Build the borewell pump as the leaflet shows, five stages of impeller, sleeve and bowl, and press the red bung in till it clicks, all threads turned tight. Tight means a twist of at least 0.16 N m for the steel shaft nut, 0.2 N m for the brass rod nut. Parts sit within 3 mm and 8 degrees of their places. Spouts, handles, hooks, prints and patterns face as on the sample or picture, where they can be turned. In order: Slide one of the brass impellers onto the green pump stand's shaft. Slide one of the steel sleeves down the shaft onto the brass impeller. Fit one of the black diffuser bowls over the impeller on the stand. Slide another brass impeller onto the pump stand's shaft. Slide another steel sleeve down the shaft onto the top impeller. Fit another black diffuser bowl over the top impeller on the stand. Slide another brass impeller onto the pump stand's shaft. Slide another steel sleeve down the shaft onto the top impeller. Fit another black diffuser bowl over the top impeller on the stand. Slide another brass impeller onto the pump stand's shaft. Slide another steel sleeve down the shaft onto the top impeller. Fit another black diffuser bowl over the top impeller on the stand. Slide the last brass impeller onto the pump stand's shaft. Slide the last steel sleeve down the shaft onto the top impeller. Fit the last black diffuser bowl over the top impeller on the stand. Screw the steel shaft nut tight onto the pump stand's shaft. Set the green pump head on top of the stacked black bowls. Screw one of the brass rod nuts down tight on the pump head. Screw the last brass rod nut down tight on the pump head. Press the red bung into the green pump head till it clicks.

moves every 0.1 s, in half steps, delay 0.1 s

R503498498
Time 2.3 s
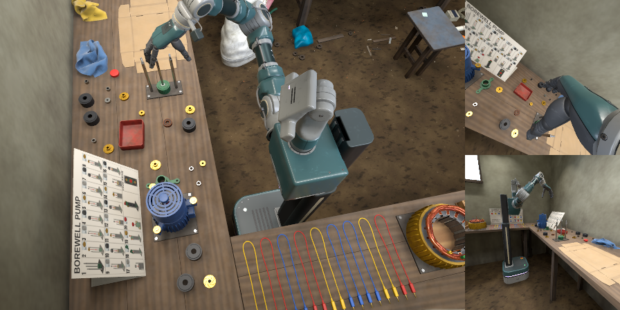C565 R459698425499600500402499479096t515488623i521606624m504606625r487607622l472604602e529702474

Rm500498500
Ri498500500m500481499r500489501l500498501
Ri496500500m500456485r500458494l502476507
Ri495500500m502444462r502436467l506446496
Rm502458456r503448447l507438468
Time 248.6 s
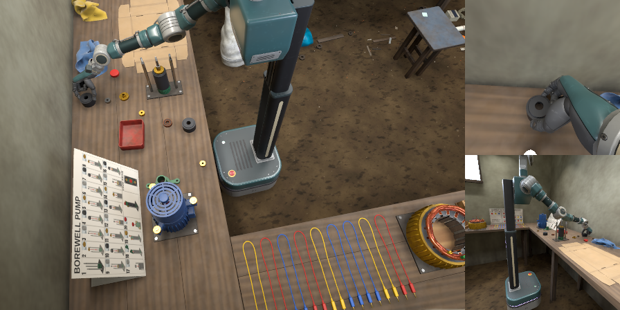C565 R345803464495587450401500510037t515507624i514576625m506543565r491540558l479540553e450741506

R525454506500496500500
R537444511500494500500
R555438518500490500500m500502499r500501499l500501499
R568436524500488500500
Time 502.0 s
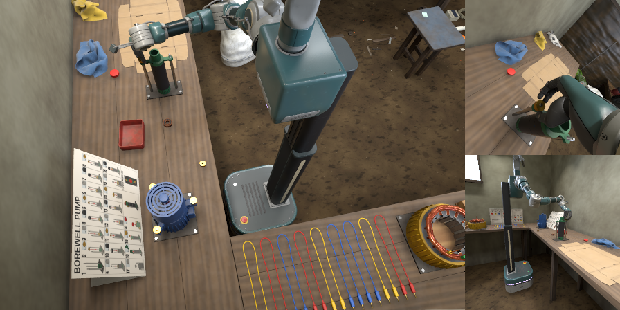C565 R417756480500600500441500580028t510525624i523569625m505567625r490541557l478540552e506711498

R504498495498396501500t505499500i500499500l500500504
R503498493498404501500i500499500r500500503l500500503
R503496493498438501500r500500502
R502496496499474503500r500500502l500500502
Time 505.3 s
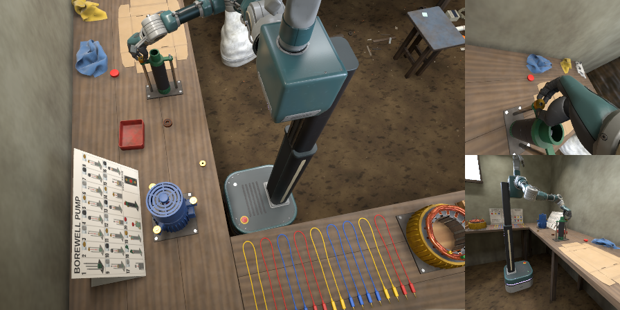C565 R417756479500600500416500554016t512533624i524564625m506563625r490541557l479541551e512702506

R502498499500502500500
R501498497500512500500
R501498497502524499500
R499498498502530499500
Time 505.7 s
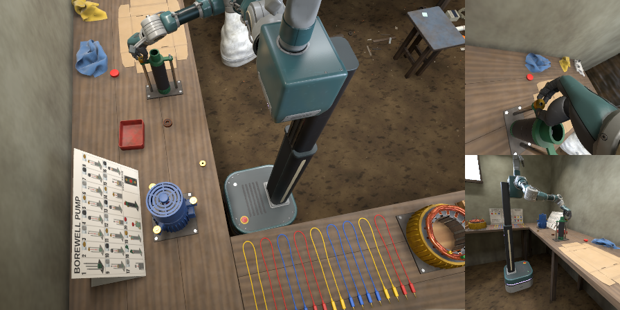C565 R417756479500600500420500560016t513533624i523564625m506563625r490543556l478541551e511705504

R498498497500530500500t508527489l500501500
R499498498501520502500
R499498498
Rt510528488
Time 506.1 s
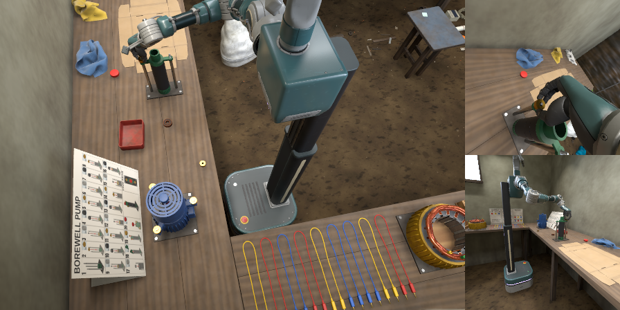C565 R417756479500600500430500571016t512532624i523564625m506563625r490543556l478542551e508709501

hold
R499498498500502500500
R498498497500514500500
R496498498500526500500t511528488
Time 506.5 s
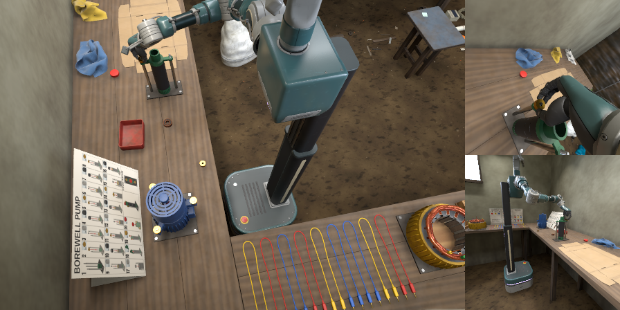C565 R417756479500600500432500573016t512533624i523564625m506563625r490543556l478542551e508710500

R493498497500532500500
R493498497501530502500
R493498497501520502500
Rt513528488m499486494
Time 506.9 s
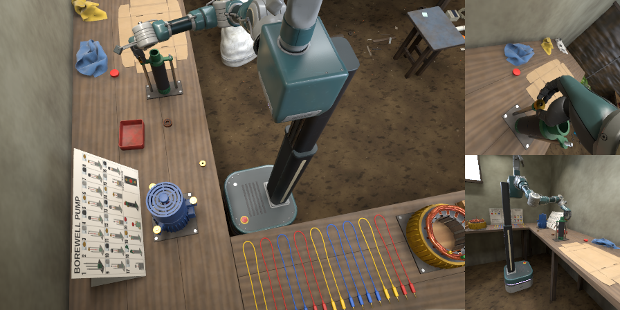C565 R416756479500600500447500585016t511532624i523563625m506563625r490543556l478542551e504714495

hold
hold
R495498499500510500500t515529488
R493498500500522500500
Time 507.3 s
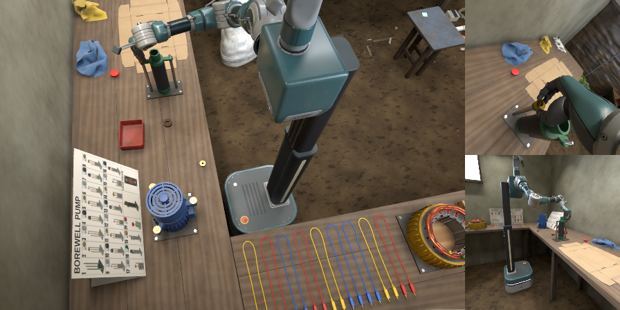C565 R416756479501600500449500586016t511532624i523563625m505562625r490543556l478542551e503715495

R492498498501528502500
R490498499501526502500
R490498499501518502500t516529487
hold
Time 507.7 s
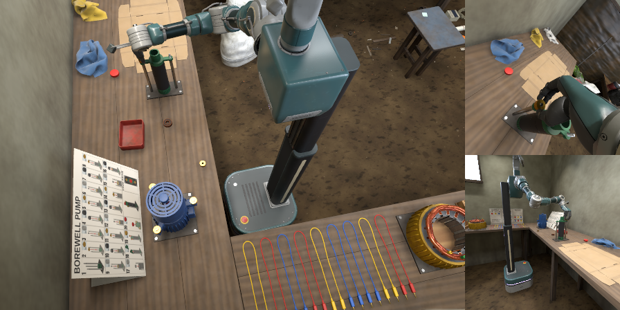C565 R416756479501600500464500593016t513532624i523563625m505562625r490543556l478542551e500717490

hold
Rm501489494
R489498497499502503500
R489498497499510503500
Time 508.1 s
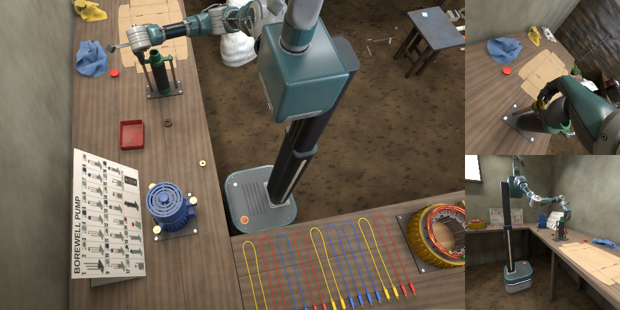C565 R417756479501600500465500594016t515531624i523563625m506561624r490543556l478542551e500718490

R487496498499518503500
R486496499501524502500
R486498499501524502500
R486496499501516502500
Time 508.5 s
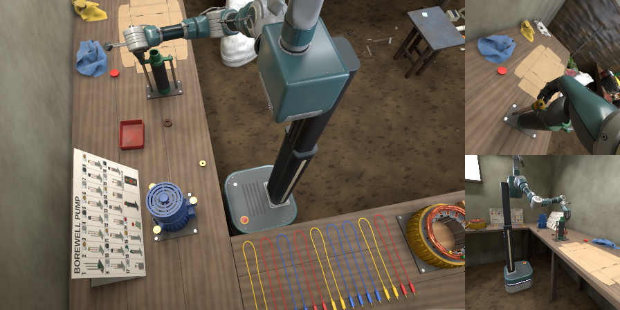C565 R416756479501600500479500598017t515531624i523563625m506562624r490543556l478542551e497720487

Rt503529488i499488496m499488494
hold
hold
R497496502t505522492i499492497m501490496e503492510
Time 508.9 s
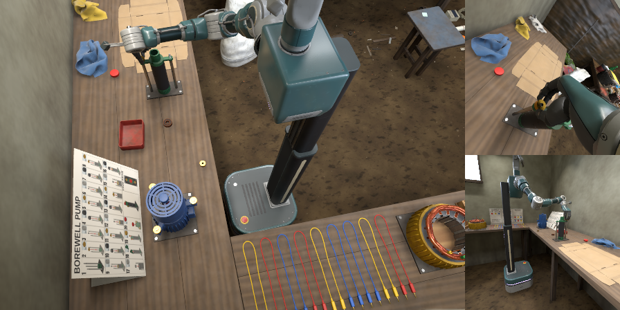C565 R416756479501600500482500598016t511531624i523562624m504562624r490543556l478542551e496720486

R504496502t503507498i499497499m501496499
R504496502t501499500i500501500m501500500
R504496502501492502500t500499500i500502500m500501500
R503498501500460500500t500499500i500502500m500502500
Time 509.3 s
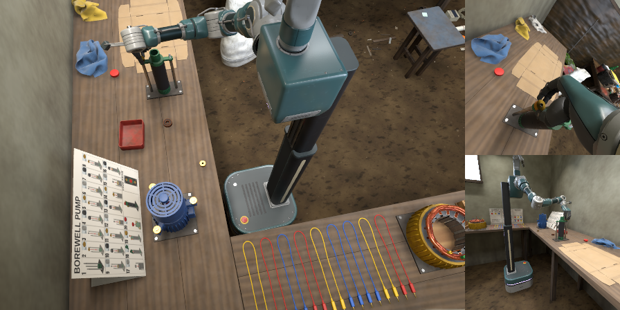C565 R416756479500600500480500598020t512528624i523564625m505563625r490543556l478542551e497719488

R504498500500422500500t501499500i500503500m499503500
R508498498498402501500t501497499i500504500m499504499
R508498498498396501500i500502500e566416582
R505498497498396501500i500499500m500501500e553400576
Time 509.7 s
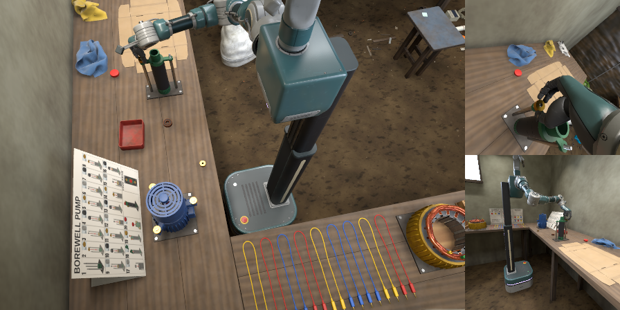C565 R417756480500600500427500568027t513526623i523568625m505567624r490543556l478542551e509708502

R504498495498404501500t501498501i500500501m501501501r500500503l501498502
R503496493498438501500t502499501r500499504l500499503
R501496495499474503500r500499503l501497503
Rr500500502l501498503
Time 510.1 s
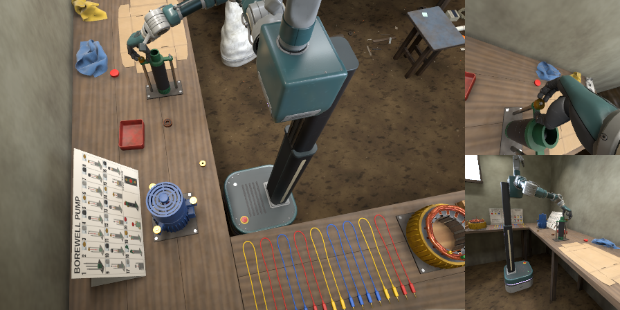C565 R417756479500600500404500528029t514524624i523568625m505568625r490542559l478540554e514694510

Ri500501500r500500503l501498503
Rt501503500i500497500m501498500r500499506l500500505
Rt501505500i500495500m501496500
Rm501496500
